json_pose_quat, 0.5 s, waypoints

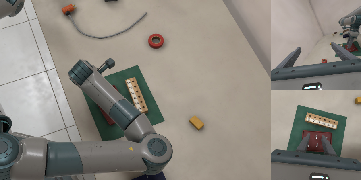R 498 -87 46, 38 -5 -92, -8 -100 2, 48. L 656 295 320, 33 -94 -7, -91 -30 -29, 128. Camera 168 -772 1514, 25 40 -88, 86 -51 1
{"right": {"position": [0.498, -0.087, 0.046], "rotation": [0.016, 0.980, -0.035, 0.197], "gripper": 0.048}, "left": {"position": [0.656, 0.295, 0.320], "rotation": [0.307, 0.528, -0.507, 0.609], "gripper": 0.128}}

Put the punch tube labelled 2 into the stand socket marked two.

{"right": {"position": [0.517, -0.092, 0.036], "rotation": [0.000, 0.999, -0.007, -0.052], "gripper": 0.014}, "left": {"rotation": [0.306, 0.527, -0.507, 0.609]}}
